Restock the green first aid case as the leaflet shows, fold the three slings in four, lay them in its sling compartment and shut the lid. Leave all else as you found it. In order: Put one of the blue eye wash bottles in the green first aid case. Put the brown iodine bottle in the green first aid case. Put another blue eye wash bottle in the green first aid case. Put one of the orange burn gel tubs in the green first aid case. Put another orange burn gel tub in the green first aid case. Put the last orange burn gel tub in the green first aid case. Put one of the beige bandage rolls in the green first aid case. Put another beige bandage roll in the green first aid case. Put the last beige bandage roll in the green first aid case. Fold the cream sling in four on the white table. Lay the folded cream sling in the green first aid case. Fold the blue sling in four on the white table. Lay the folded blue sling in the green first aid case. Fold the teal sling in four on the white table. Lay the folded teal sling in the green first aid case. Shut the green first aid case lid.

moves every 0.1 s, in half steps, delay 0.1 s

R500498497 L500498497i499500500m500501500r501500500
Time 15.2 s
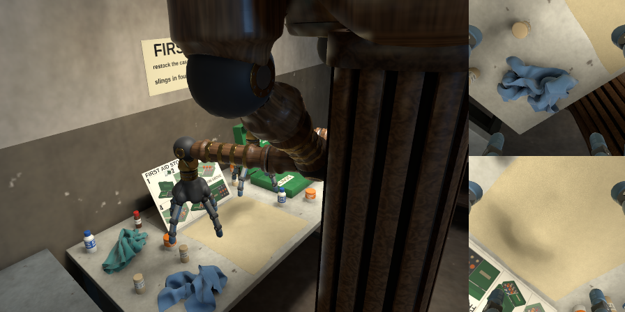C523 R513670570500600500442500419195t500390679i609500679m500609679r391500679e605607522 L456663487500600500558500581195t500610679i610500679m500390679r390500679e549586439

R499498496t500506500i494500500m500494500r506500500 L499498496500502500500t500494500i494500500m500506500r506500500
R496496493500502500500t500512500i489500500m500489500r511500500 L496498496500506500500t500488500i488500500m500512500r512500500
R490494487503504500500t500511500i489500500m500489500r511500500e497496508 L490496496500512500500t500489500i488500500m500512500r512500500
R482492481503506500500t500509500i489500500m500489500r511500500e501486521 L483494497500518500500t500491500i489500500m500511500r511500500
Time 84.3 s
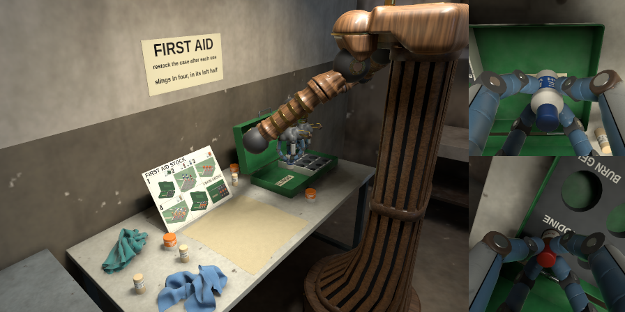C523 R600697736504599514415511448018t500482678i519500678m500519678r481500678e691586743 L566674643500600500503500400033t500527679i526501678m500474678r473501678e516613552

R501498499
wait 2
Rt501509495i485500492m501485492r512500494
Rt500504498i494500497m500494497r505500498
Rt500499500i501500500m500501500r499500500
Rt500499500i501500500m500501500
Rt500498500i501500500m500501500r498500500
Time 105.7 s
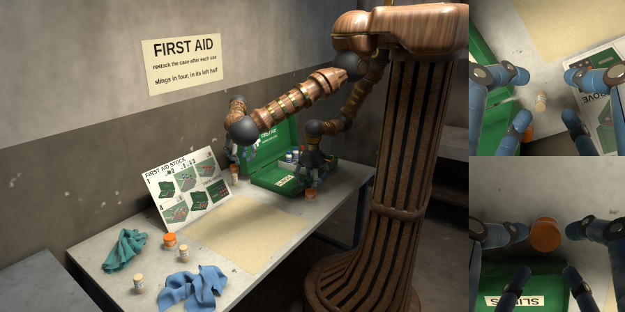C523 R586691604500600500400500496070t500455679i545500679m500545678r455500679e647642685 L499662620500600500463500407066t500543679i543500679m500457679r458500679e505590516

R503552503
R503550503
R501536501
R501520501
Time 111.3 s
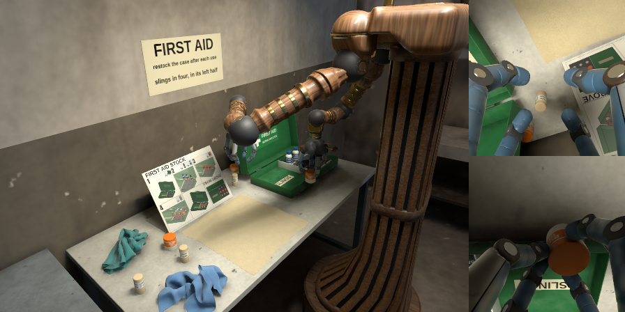C523 R594685626499600500400499496033t500492677i545499678m499544678r490502678e653631708 L499662620500600500463500407066t500543679i543500679m500457679r458500679e505590516

R533494582
R535494584
R535494584m504480493
R535494581i480504493
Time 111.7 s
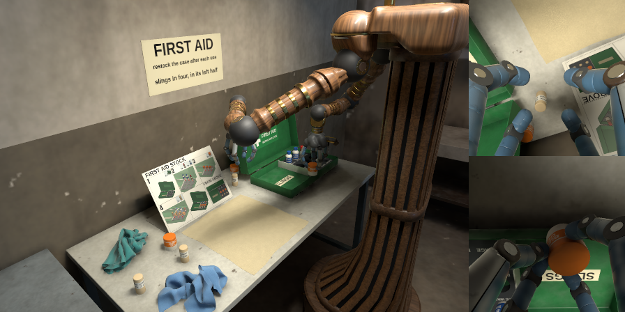C523 R599684643500600500400500496033t500492677i545499678m499544678r490502678e667620722 L499662620500600500463500407066t500543679i543500679m500457679r458500679e505590516

R533494582
R533494582
R535492581
R533492582e579456515
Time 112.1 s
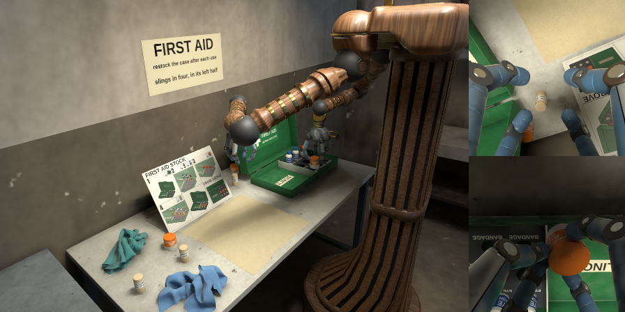C523 R607683664500600500400500496033t500492677i545499678m499544678r490502678e683607732 L499662620500600500463500407066t500543679i543500679m500457679r458500679e505590516

R532494581e579460509
R531496582
R525498585
R516500585
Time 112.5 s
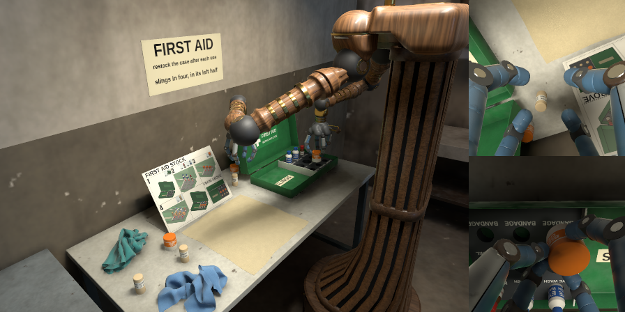C523 R613682680500600500400500496033t500492677i545499678m499544678r490502678e700597736 L499661620500600500463500407066t500543679i543500679m500457679r458500679e505590516

R509504586
R505506585
R504506586
R504506586i480505493
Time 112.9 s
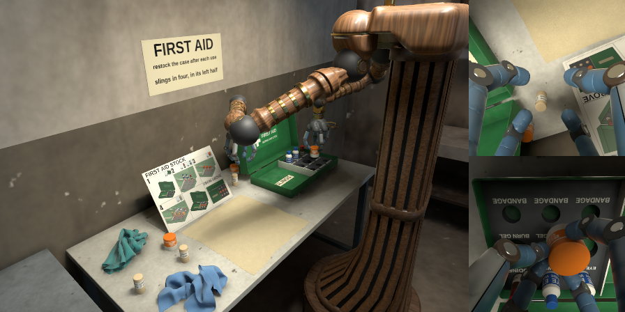C523 R615683702500600499400500496033t500492677i545499678m499544678r490502678e708587738 L499662620500600500463500407066t500543679i543500679m500457679r458500679e505590516

R504510583
R504516581
R502532559
R501548530m505480492
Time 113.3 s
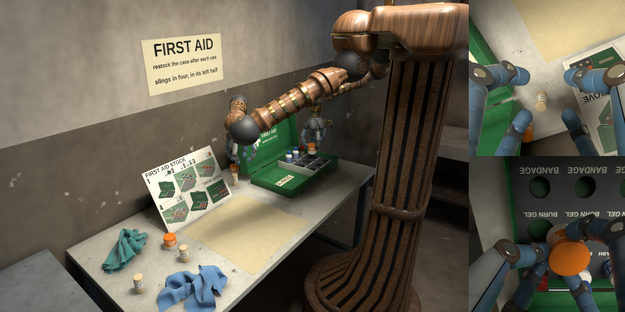C523 R615687721500600499400500496033t500492677i545499678m499544678r490503678e712582739 L499661620500600500463500407066t500543679i543500679m500457679r458500679e505590516

R501544510
R501528499
R501512496
R501502496
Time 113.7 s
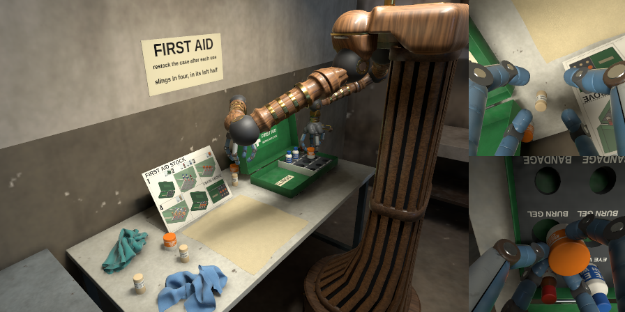C523 R615696723500600499400500496033t500492677i545499678m499544678r490503678e711585738 L499661620500600500463500407066t500543679i543500679m500457679r458500679e505590516

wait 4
R500498497
hold
R500496497i480505493
hold
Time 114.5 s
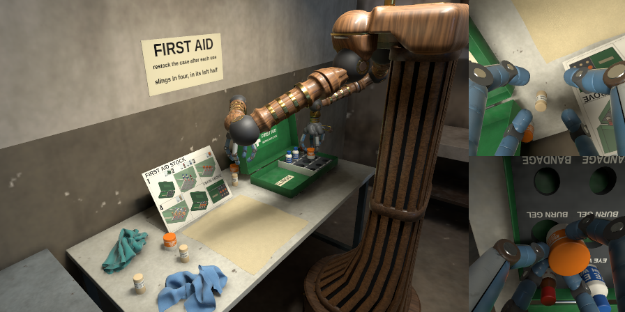C523 R615696723500600500400500496033t500492677i545499678m499544678r490503678e711586738 L499661620500600500463500407066t500543679i543500679m500457679r458500679e505590516

R500498497
hold
R496498490
R483500474499500504500
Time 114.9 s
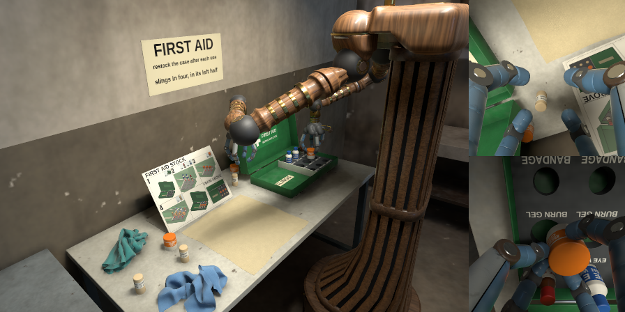C523 R615696723500600500400500496033t500492677i545499678m499544678r490503678e711586738 L499661620500600500463500407066t500543679i543500679m500457679r458500679e505590516

R471502462497500506500
R466502457497500506500
R469502463497500506500
R486500480
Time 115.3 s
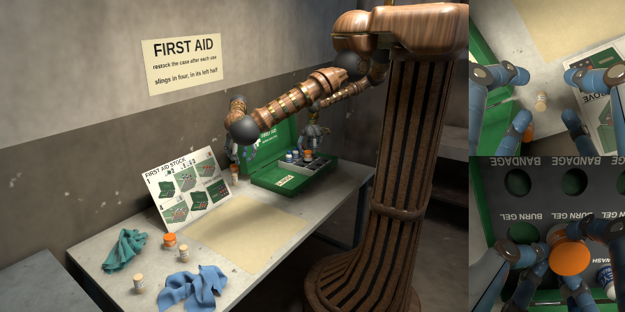C523 R608697715496600498400496496033t500492677i545499678m499544678r490503678e708590737 L499661620500600500463500407066t500543679i543500679m500457679r458500679e505590516

R497498494i480506493
hold
hold
R501500499
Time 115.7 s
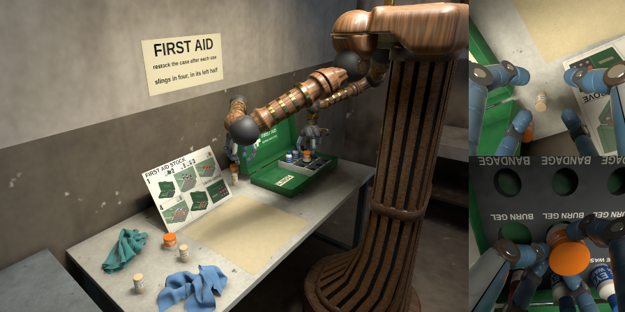C523 R607697713496600497400496496033t500492677i545499678m499544678r490503678e706592737 L499661620500600500463500407066t500543679i543500679m500457679r458500679e505590516

R500504497m506479492
R500508494
R500508497
R501508499
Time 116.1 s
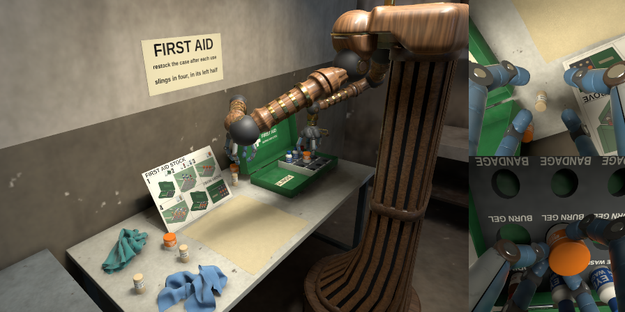C523 R607699713496600497400496496033t500492677i545499678m499544678r490503678e706593736 L499662620500600500463500407066t500543679i543500679m500457679r458500679e505590516

R501508499
R501508499
R501508499
R501508499e489500503
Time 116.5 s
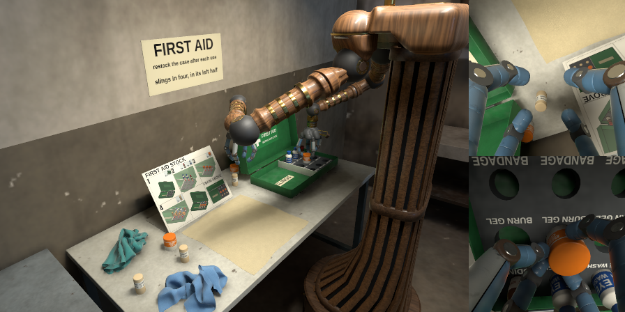C523 R607701713496600497400496496033t500492677i545499678m499544678r490503678e706594736 L499661620500600500463500407066t500543679i543500679m500457679r458500679e505590516

R501508499
R501508499
R501510499
R501510499
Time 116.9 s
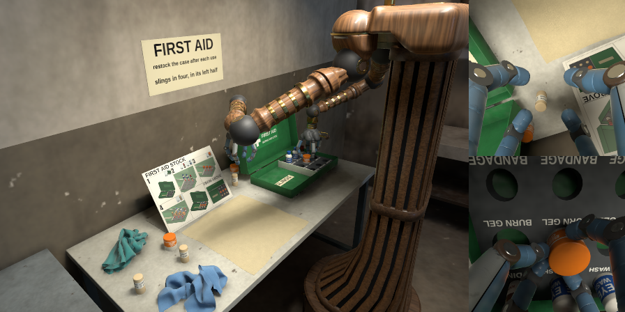C523 R607703713496600497400496496033t500492677i545499678m499544678r490503678e705594736 L499662620500600500463500407066t500543679i543500679m500457679r458500679e505590516

R500508497
R501498499m506480492
hold
hold
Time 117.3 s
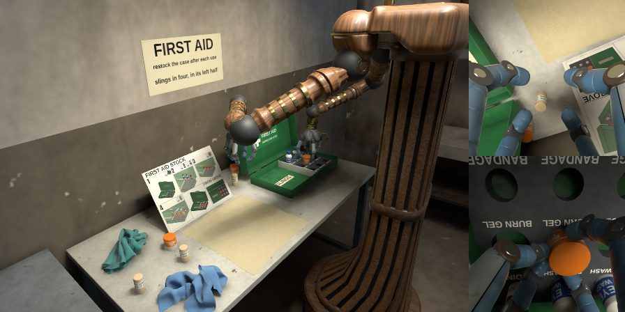C523 R607704713496600497400496496033t500492677i545499678m499544678r490503678e705595735 L499662620500600500463500407066t500543679i543500679m500457679r458500679e505590516

Rm506479492
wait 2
R501498496t500498499i502501499m501501499r500497499
Rt500495500i505500500m500504499r496497501
hold
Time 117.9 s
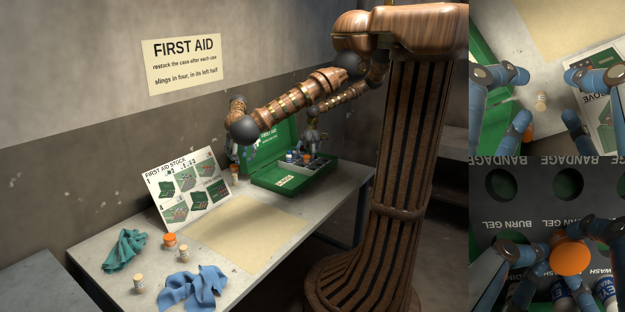C523 R607704713496600497400496496035t500491677i547499678m499546678r489502678e705595735 L499661620500600500463500407066t500543679i543500679m500457679r458500679e505590516

Rt500493501i506500500m500504499r496498500
Rt500493502i503500500m500506500r496499500
Rt500494502i501500500m500504501
hold
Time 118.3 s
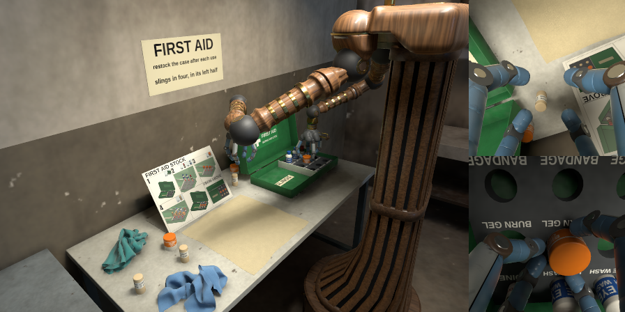C523 R607704713496600497400495496047t500483678i552499678m499550677r485500678e705595735 L499661620500600500463500407066t500543679i543500679m500457679r458500679e505590516

Ri500501501m501500501
Rr499500500
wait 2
R501490499
R501478499
R501462499
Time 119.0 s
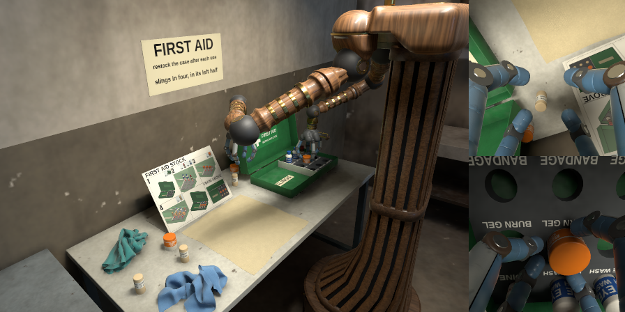C523 R607704713496600497400495496052t500481679i552500679m500552679r483500679e705594736 L499662620500600500463500407066t500543679i543500679m500457679r458500679e505590516

R504446501
R518436504500500497500
R534434509
R551446514501500499500
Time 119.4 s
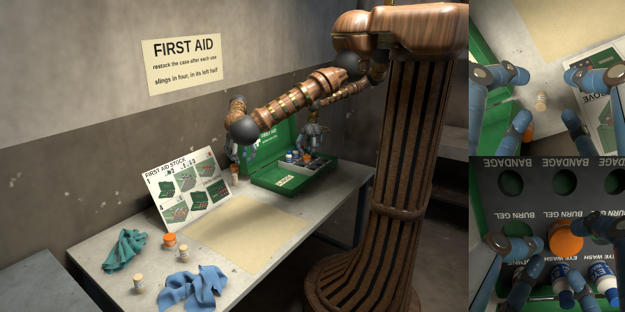C523 R608694713496600497400495496052t500481679i552500679m500552679r483500679e708588738 L499662620500600500463500407066t500543679i543500679m500457679r458500679e505590516

R565460520503500497500
R573466523501500496500
R573468523501500496500
R571470523501500496500
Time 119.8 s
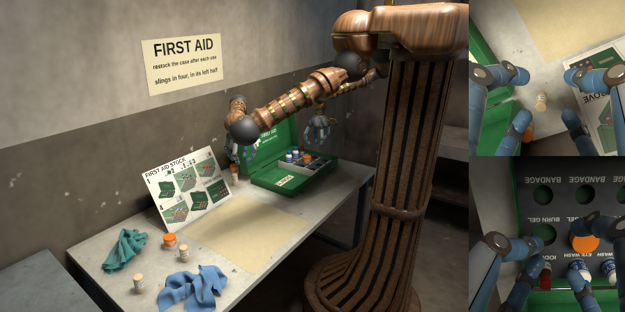C523 R622682718498600499400498496052t500481679i552500679m500552679r483500679e721578737 L499661620500600500463500407066t500543679i543500679m500457679r458500679e505590516

R571472526501500496500
R569478533e551448483
R569484536e550450479
R570486540
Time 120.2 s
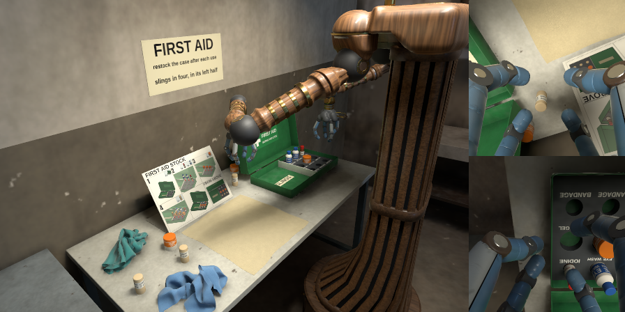C523 R638676725500600500400500496052t500481679i552500679m500552679r483500679e734567732 L499662620500600500463500407066t500543679i543500679m500457679r458500679e505590516

R569486541
R568488543
R566488541
R559488537
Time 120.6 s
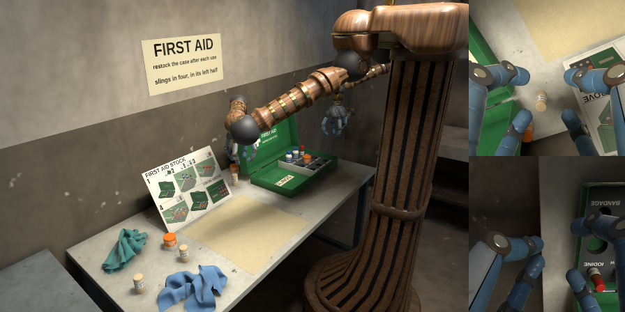C523 R651674734500600500400500496052t500481679i552500679m500552679r483500679e746557726 L499661620500600500463500407066t500543679i543500679m500457679r458500679e505589516

R551490531
R537492520e507468496
R523494511e497470506
R510496504e496480507
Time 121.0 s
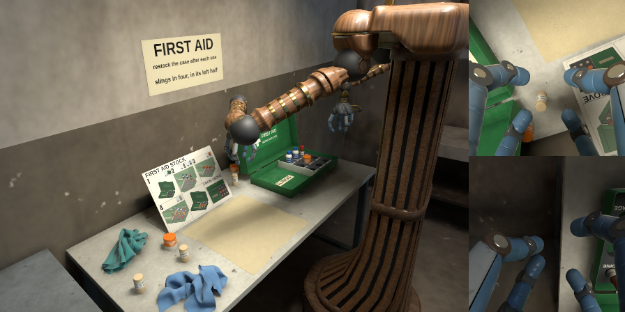C523 R664672742500600500400500496052t500481679i552500679m500552679r483500679e752550721 L499661620500600500463500407066t500543679i543500679m500457679r458500679e505589516

hold
hold
hold
L500496500500502500500t500499500i499500500m500501500r501500500
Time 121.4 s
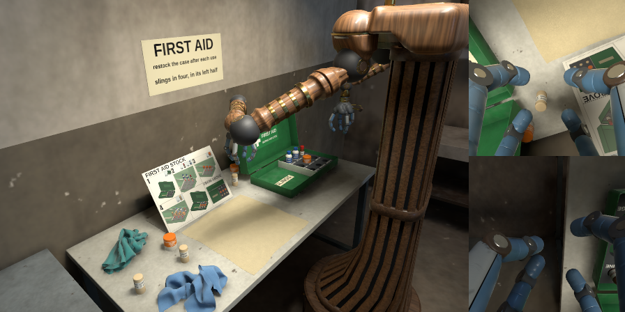C523 R665672743500600500400500496052t500481679i552500679m500552679r483500679e752547722 L499661620500600500463500407066t500543679i543500679m500457679r458500679e505590516

L496494504500506500500
L489492511501510499500
L486488517503514500500
L483484523503520500500
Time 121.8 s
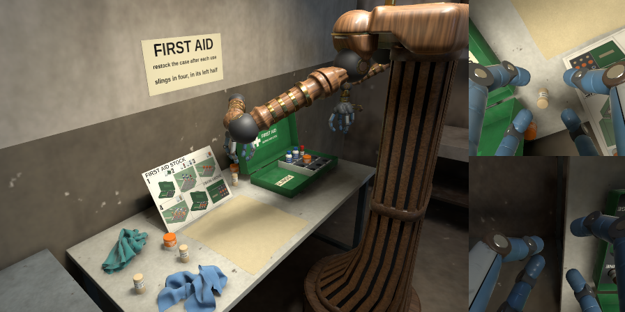C523 R665672743500600500400500496052t500481679i552500679m500552679r483500679e752547722 L498660622500600500459500409064t500542679i542500679m500458679r458500679e504589517

L483482525501522499500
L481482527501522499500
L479480527503522500500
L480480525503522500500
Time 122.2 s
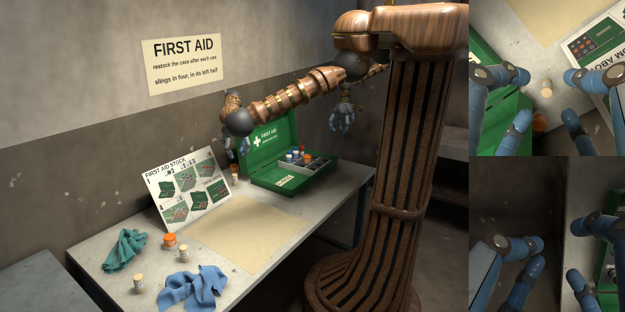C523 R665672743500600500400500496052t500481679i552500679m500552679r483500679e752547722 L493656629501600501443502418064t500542679i542500679m500458679r459500679e501585523

L481482527504522499500
L479482527504522499500
L480482525503522500500
L480482525503522500500e488476531
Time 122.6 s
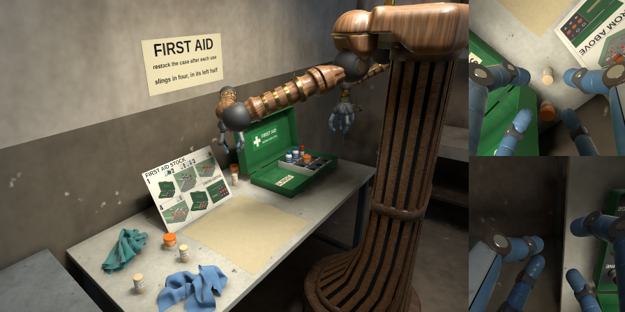C523 R665672743500600500400500496052t500481679i552500679m500552679r483500679e752547722 L489652635503600503430504429064t500542679i542500679m500458679r459500679e498581529

L480482525503522500500
L479484524503522500500
L479486524504520499500
L477486525504520499500
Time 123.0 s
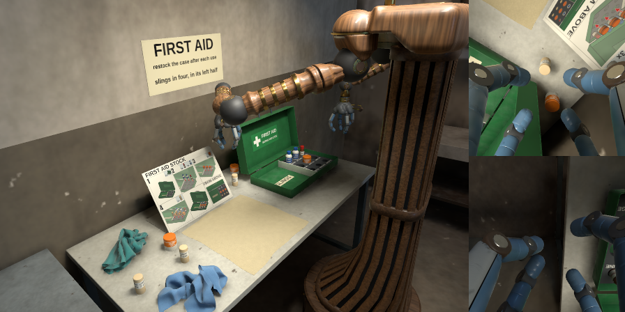C523 R665672743500600500400500496052t500481679i552500679m500552679r483500679e752547722 L484649642504600504419506442064t500542679i542500679m500458679r459500679e496576535

L476486524504522499500
L479484524503522497500
L479484524503522497500
L479486524504522499500
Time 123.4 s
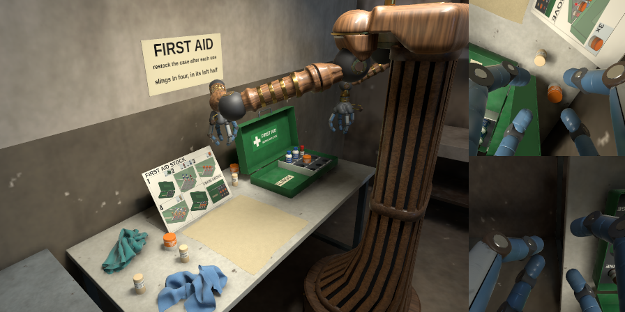C523 R665672743500600500400500496052t500481679i552500679m500552679r483500679e752547722 L479646647507600505411508455064t500542679i542500679m500458679r459500679e495574541

L477486522504522499500
L480488522504522499500e497486534
L483494523504520499500e497486537
L489506520503520497500
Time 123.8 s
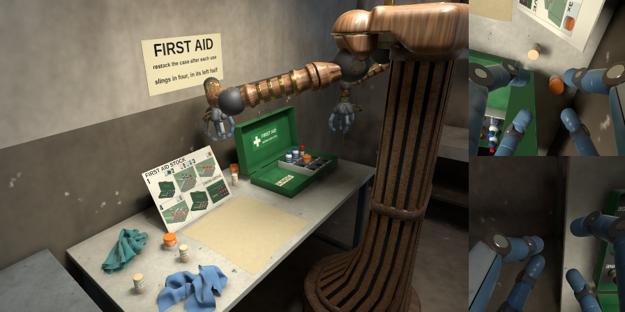C523 R665672743500600500400500496052t500481679i552500679m500552679r483500679e752547722 L474644654510599506404511473064t500542679i542500679m500458679r459500679e494571547

L496518518503520494500
L501528518503520492500
L503532517504520490500
L504534516506520492500
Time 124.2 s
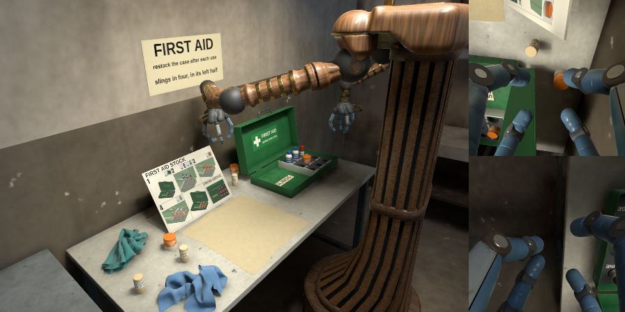C523 R665672743500600500400500496052t500481679i552500679m500552679r483500679e752547722 L473648659517598506402518489064t500542679i542500679m500458679r459500679e495572555

L503534514504518493500
L504528513503516492500
L503524511503514494500
L503518509503510497500
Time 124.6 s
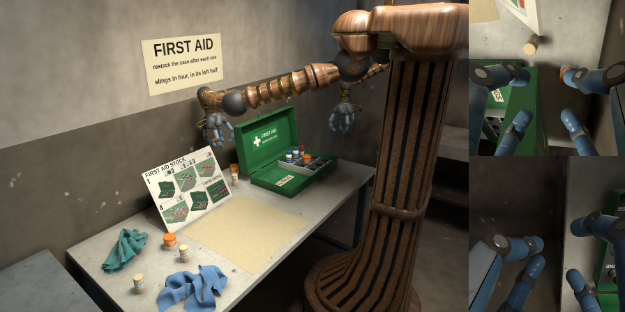C523 R665672743500600500400500496052t500481679i552500679m500552679r483500679e752547722 L474655662524597506403524502064t500542679i542500679m500458679r459500679e497576562

L503510503501506499500
L501502499501504499500
hold
hold
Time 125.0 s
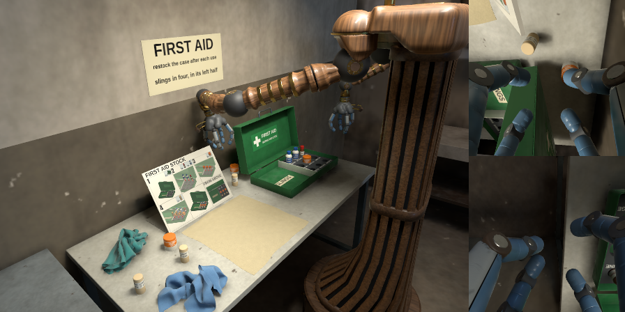C523 R665672743500600500400500496052t500481679i552500679m500552679r483500679e752547721 L474658664527596506404526508064t500542679i542500679m500458679r459500679e498578565

hold
L500504497
L500510500
L500520500501498501500e503504511
L499530501503496503500e504508510
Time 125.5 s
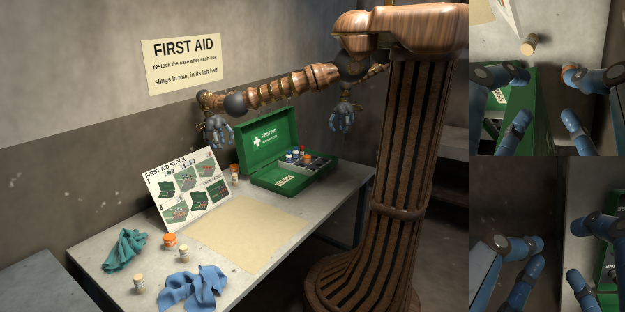C523 R665672743500600500400500496052t500481679i552500679m500552679r483500679e752547722 L474659664527596506404526508064t500542679i542500679m500458679r459500679e498578565

L497538503503496503500
L499544504503498503500
L499546504503498503500
L497544506504496504500
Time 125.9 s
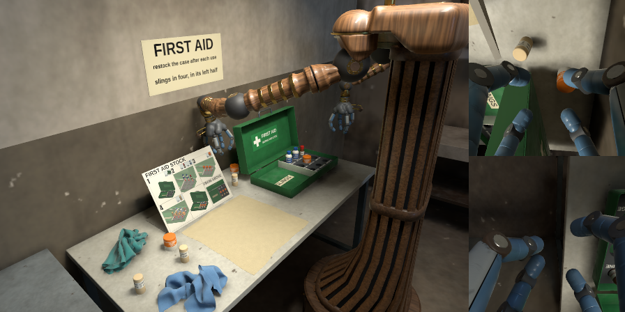C523 R665672743500600500400500496052t500481679i552500679m500552679r483500679e752547722 L473668666525597508403525507064t500542679i542500679m500458679r459500679e500581567

L499544504504496504500
L496544504501496504500
L497546506501496504500
L499546507504496504500e511516517
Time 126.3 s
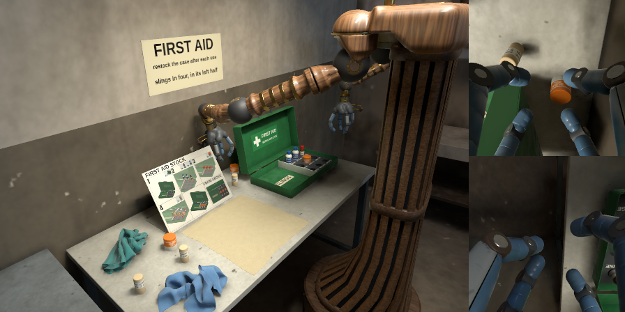C523 R665672743500600500400500496052t500481679i552500679m500552679r483500679e752547722 L472678667523597510403522504064t500542679i542500679m500458679r459500679e503587569

L499544504
L497544503503498503500
L497544506504496504500
L500542508504496504500
